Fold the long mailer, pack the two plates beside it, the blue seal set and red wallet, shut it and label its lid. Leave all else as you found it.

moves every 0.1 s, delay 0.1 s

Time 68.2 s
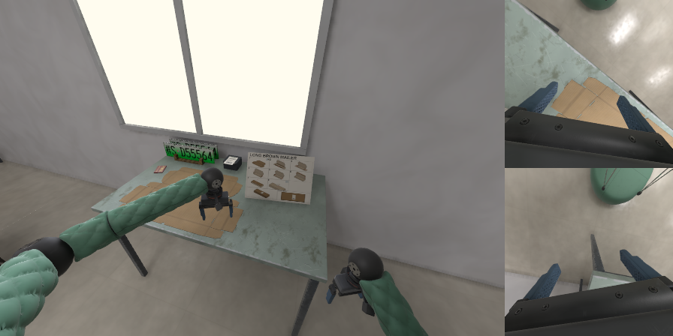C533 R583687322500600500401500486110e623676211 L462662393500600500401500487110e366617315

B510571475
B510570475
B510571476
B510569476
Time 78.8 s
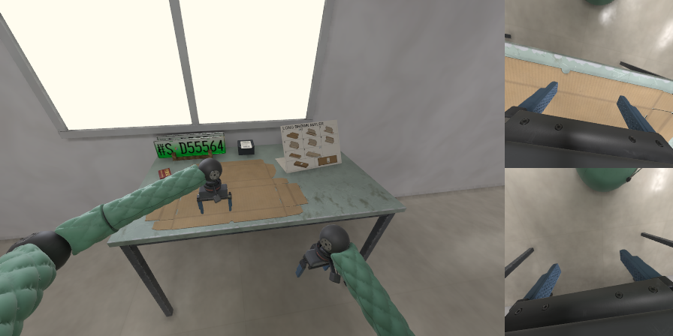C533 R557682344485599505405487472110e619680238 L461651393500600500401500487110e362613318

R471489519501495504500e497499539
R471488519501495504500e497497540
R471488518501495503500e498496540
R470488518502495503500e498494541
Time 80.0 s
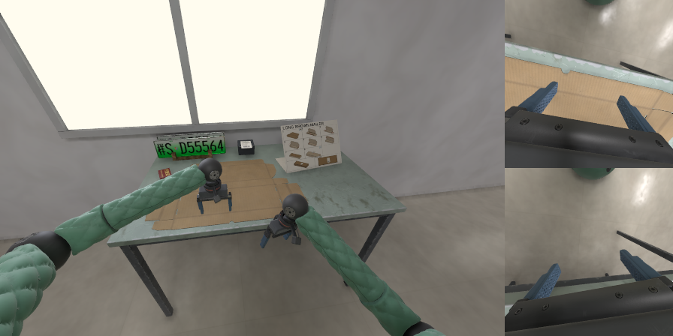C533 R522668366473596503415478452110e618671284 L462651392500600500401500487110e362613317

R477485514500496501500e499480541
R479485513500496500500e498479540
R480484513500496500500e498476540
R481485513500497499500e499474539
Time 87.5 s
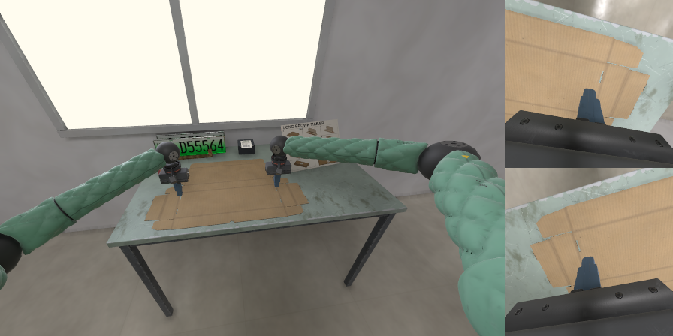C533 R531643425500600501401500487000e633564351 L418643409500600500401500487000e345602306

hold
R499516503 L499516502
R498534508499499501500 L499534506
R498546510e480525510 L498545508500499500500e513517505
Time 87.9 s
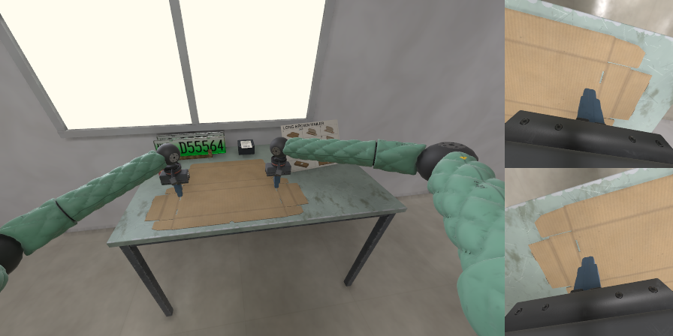C533 R531647426500600501401500487000e632565352 L417647410500600500401500487000e345602306

R498543510e479522509 L498543509e513515505
R498536507 L498536506e512514504
R499528504 L500528503
R500520501 L500519500
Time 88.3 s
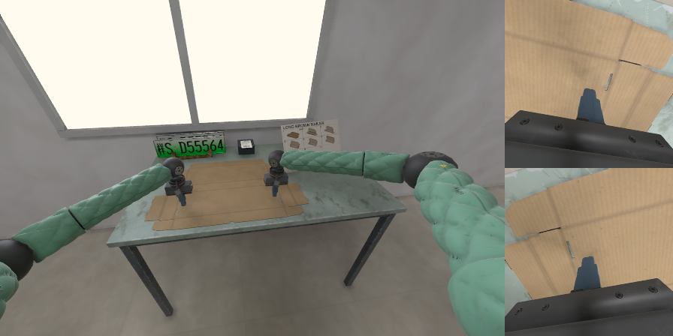C533 R530665429499600499401499486000e627573353 L417665413500600500401500486000e349609305

R500512500 L500512499
R500505499 L500505499
hold
hold
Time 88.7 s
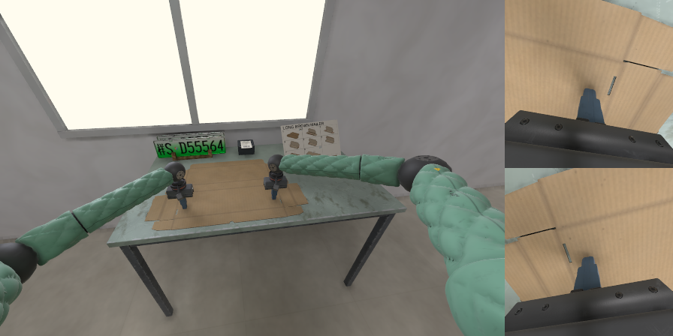C533 R530669431499600500401499486000e625577355 L417669414500600500401500486000e349611306

R500505499 L500505499
R500506498 L500506498
R501507493 L501506493
R502507485 L502506485
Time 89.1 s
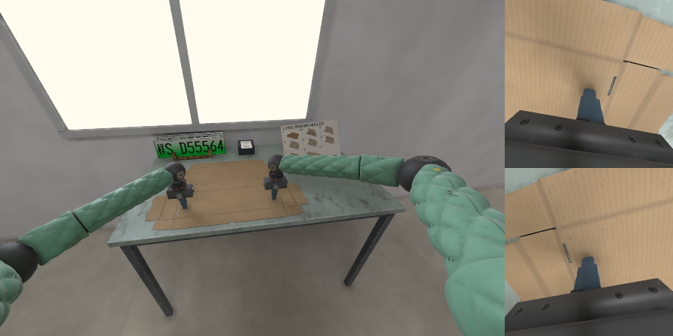C533 R530669431499600500401499486000e625577355 L417669415500600500401500486000e350611307

R503507474 L503506475
R505507466e510503494 L504506468
R505507463 L505506464
R506507462 L506506463
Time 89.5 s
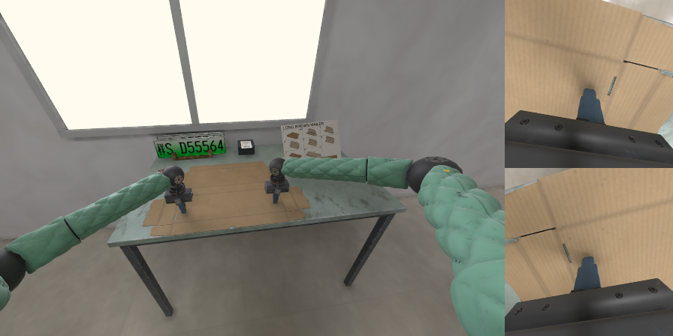C533 R531669422499600501401499486000e630576352 L418669405500600501401500486000e346612302

R506507464 L505506465e490503485
R506507464 L505506465
R505507464 L505506465
R505507464e509503493 L505506466
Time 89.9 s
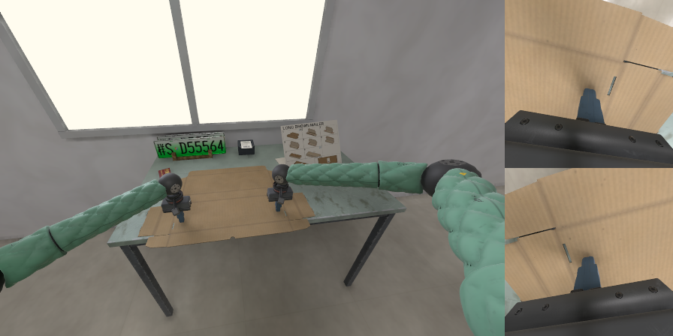C533 R533669409499600501401499486000e637576348 L420669392500600501401500486000e340612295

R505507469 L504506470
R504507477 L503506478
R502507486 L502506487
hold
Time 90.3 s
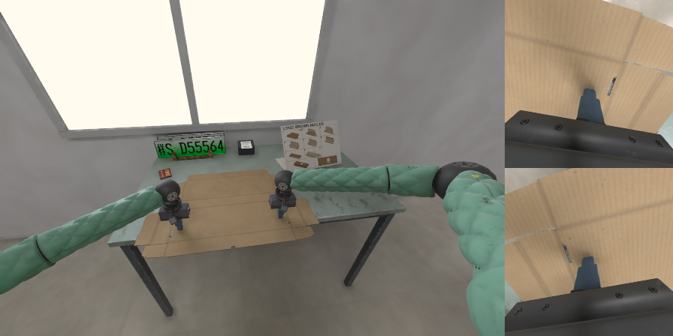C533 R534669399499600501401499486000e642576345 L421669383500600501401500486000e336613289

hold
R502491501499500502500 L508494496500503501500
R503477508499501505500 L517483495502507503500
R506475521500502511500 L529481495504512505500
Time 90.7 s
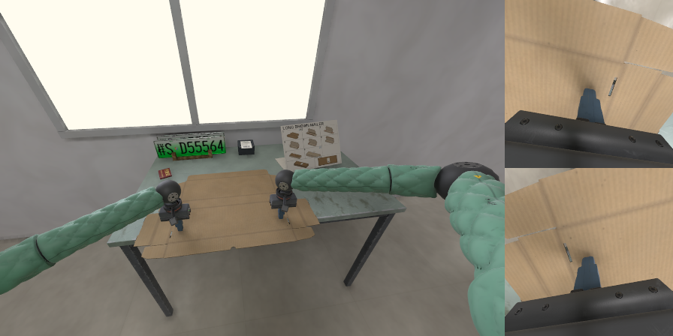C533 R535667399498600500401497486000e643575343 L423668381499600501401499488000e337612289

R508486530500503516500e510504491 L535487494505516506500
R509497535500503519500e509509491 L540494493505518506500
R508499537500503519500 L538495495505517507500e521500527
R508499537500503519500 L539497495505517507500
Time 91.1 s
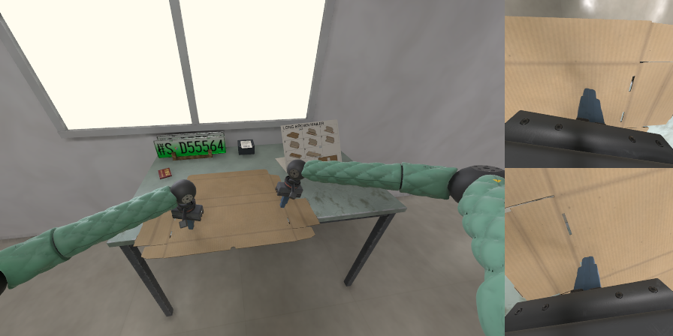C533 R537662411475597500404475490000e649575338 L437663379492599509401491511000e341612296

R508498537501504519500 L538497496505517507500
R509499537501504519500 L539497495505517506500
R508498536500504519500 L537496495505517506500
R507497537500504519500 L539496495505518506500
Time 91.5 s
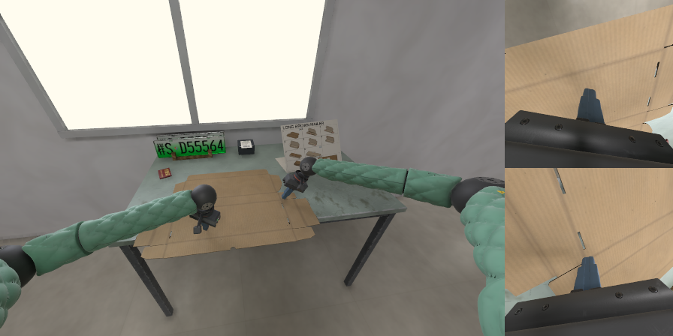C533 R541662427451587502413451495000e651582334 L453662377485597519408480533000e349613305

R507497537500503519500 L539497495505517507500e527498527
R508497537501503519500 L539497495505517507500
R509497538501504519500e479530508 L539496495505517507500
R508497537500504518500e475529510 L538496495505517506500
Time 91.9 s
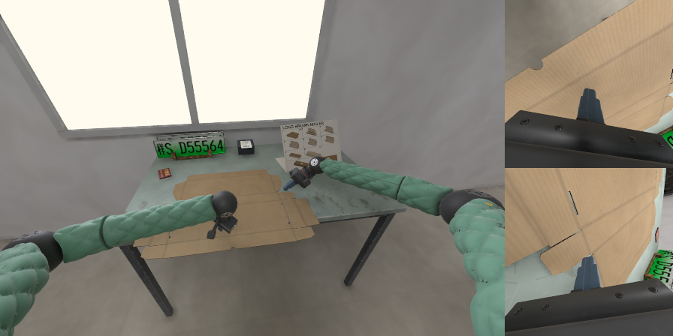C533 R544662443429570504430429499000e648592334 L469661376482594529421468552000e359612316

R508495538500504519500e469532513 L540495495505518506500
R508496536500504519500e466531514 L539496495505517506500
R509496537500504519500 L540496495505517507500
R509496538500504519500 L540496495505517507500
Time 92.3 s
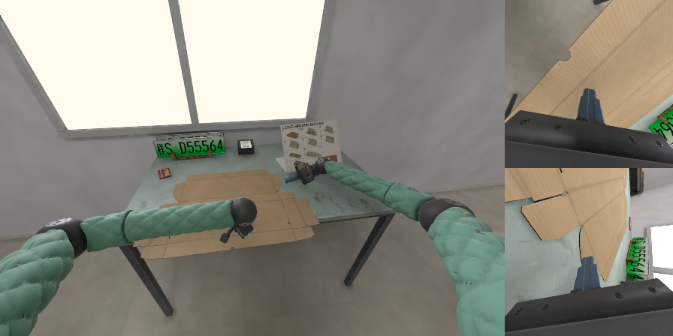C533 R548661459413549508451413503000e640603336 L486660374482590541439457567000e371610325

R508495535501503518500 L540496495505518506500
R505497520501502511500 L539496495505517506500e533491521
L540496495505517506500e534489521
R499497499 L541496494505518506500
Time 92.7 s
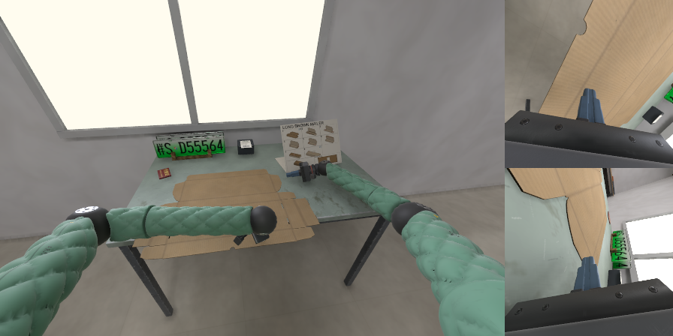C533 R552660470405530511470405503000e626612341 L502659372485585551462447576000e384607333

R499497498 L541496494506517506500
L541500495507515506500
L543504497509512506500
L545511498512507504500e550503513
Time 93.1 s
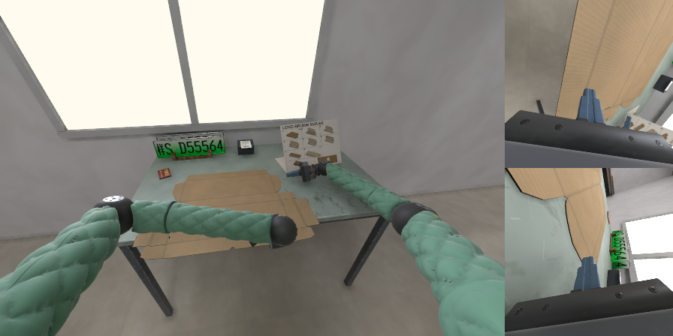C533 R551660471405530511470405503000e625612342 L519659371490578561485438577000e398604341

L547516498514503503500
L537519499512500502500
L524521499509500501500
L509521500
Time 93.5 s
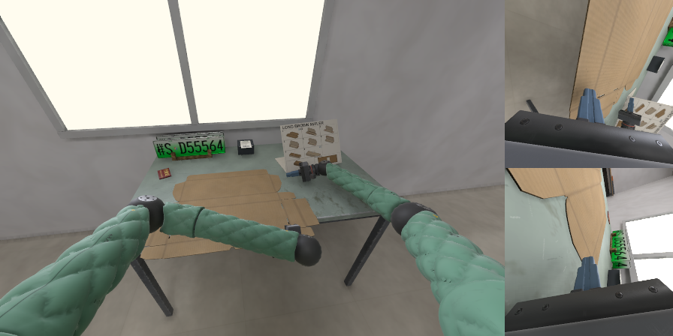C533 R551660470405530511470405503000e625612342 L536666371489566574491425566000e418607345

R495498498e483507507 L501520499
R481499497500496500500e470510512 L499514499
R466501495500492500500 L499505499
R457500495500490500500
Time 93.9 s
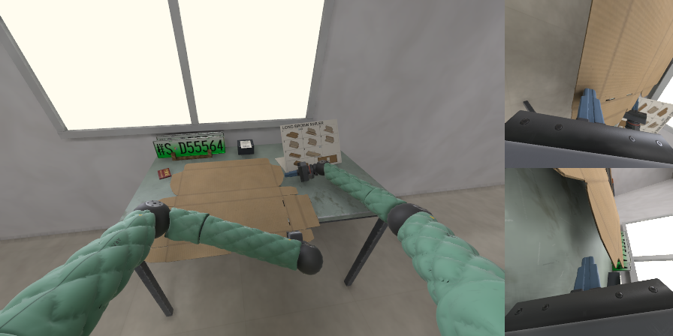C533 R546660470405530508470405502000e623613343 L538673371489564576491423564000e421611344

R458499495500491500500
R464495494500491503500 L499499500
R469490492500491507500
R477485491499492511500
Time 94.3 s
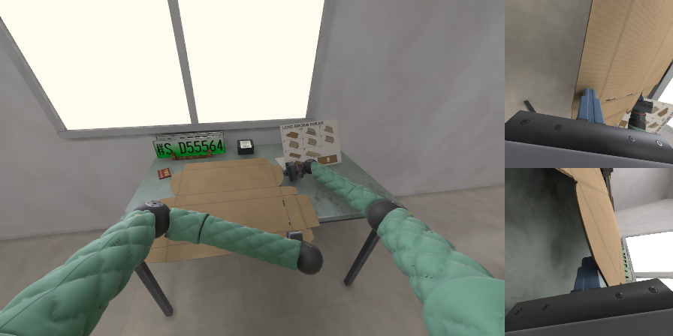C533 R531660468404528495472404499000e610615348 L538673371490565576491424564000e422611344

R483483491499492513500
R491487494499495509500
hold
R500496497500500501500
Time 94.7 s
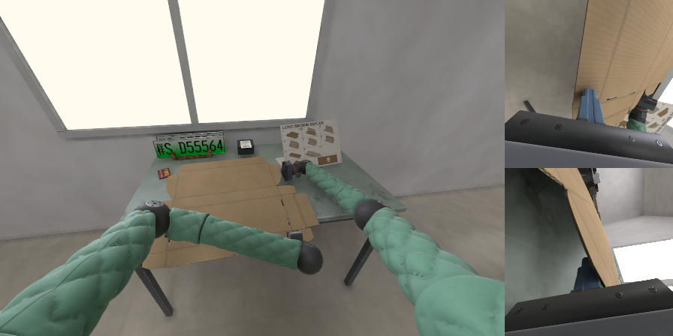C533 R525655466402514486486401498000e601617351 L538673371490565576491424564000e422611343

hold
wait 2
L499499499
R499498498 L498499499
hold
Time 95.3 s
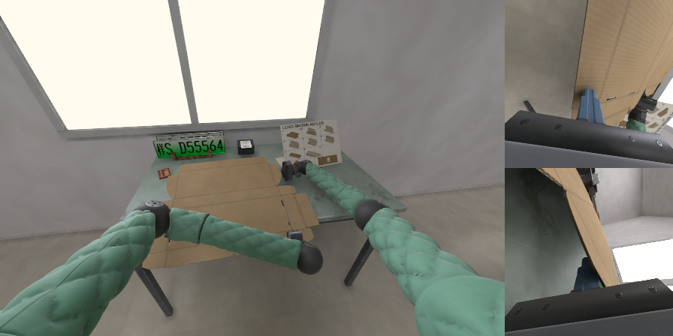C533 R525655466402513486487401498000e601617351 L538673371490565576491424564000e422611343

hold
hold
L499482499e500491504
L499467501e499483507
L497464515e496478508
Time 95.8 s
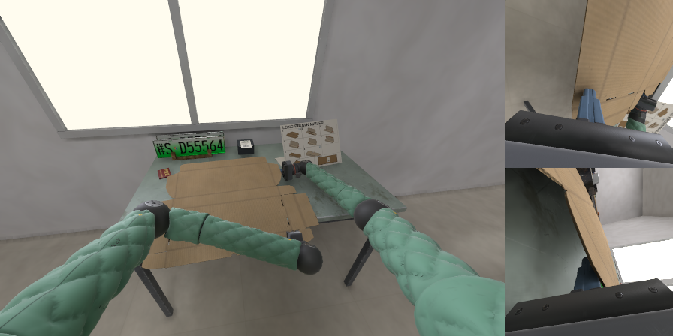C533 R525655466402513486487401498000e601617351 L538671371489565576491424564000e421610344

L494475530
L492483543
L492490547
L492492549e496489503
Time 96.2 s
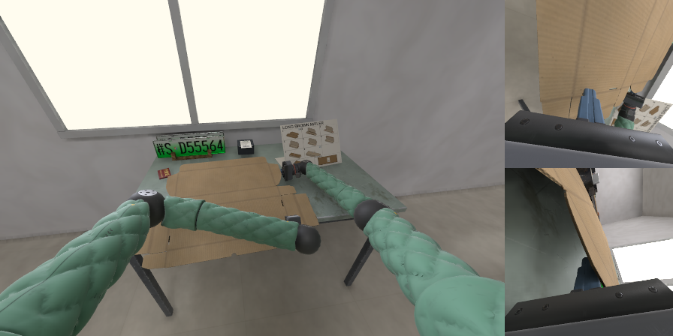C533 R525655466402513486487401498000e601617351 L536660382489565576491424564000e418602347

L493494547e498487504
L494497542501500500500
L494503536
L496512521
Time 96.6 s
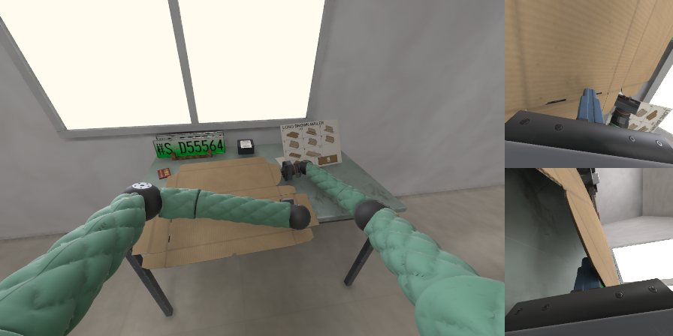C533 R525655466402513486487401498000e601617350 L533659402489564576491424564000e417597348

L497518510
L499521502
R499495496 L499520502
R500479489 L499515500
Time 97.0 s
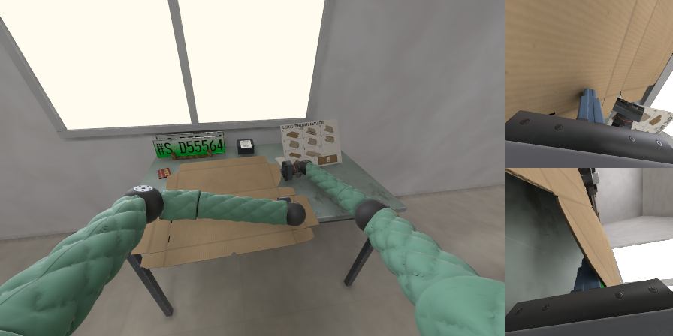C533 R525655466402513486487401498000e601617350 L533665408489564576491423563000e417600347

R501462480500500499500 L499511500
R504455471
R505456465
R505462461
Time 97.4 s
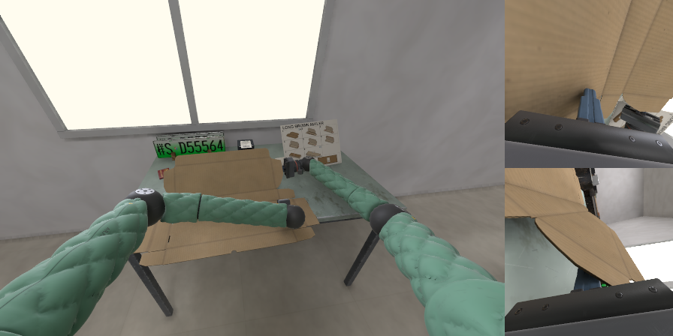C533 R526644459402514486486401498000e615617345 L533667409489563577491423563000e418601347

R505467457
R506473452
R506479449e536499473
R507488448e534499472
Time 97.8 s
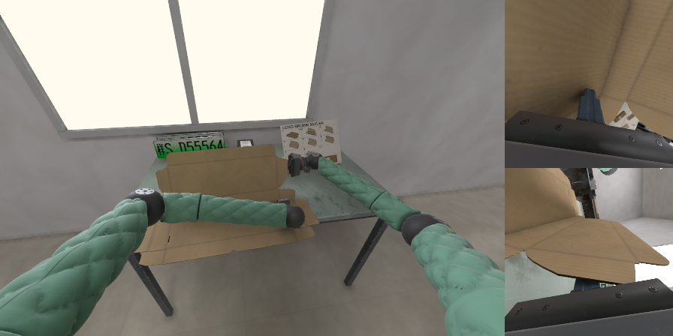C533 R528631442402514487486401498000e634617333 L532667409489563577491423563000e418601347

R507493447e532500471
R507501448e528502470 Le504502500
R506505450e525502471
R504505468
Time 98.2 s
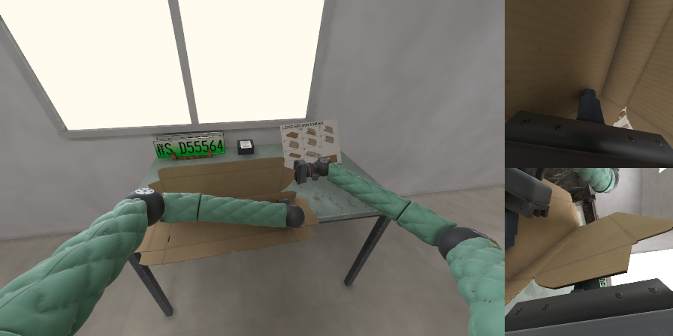C533 R531628422402514487486401498000e650616320 L532667410489563577491423563000e417601348

R501502487
hold
hold
R496496521
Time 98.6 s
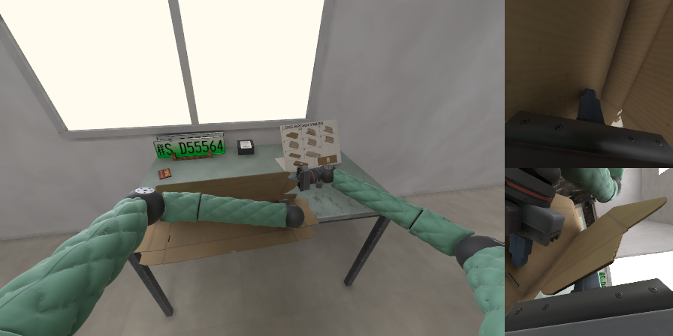C533 R532630414402514486486401498000e654616315 L532667410489563577491423563000e417601348

R493493543
R490495557e456504543
R490502557e454501543
R491509555e450502541
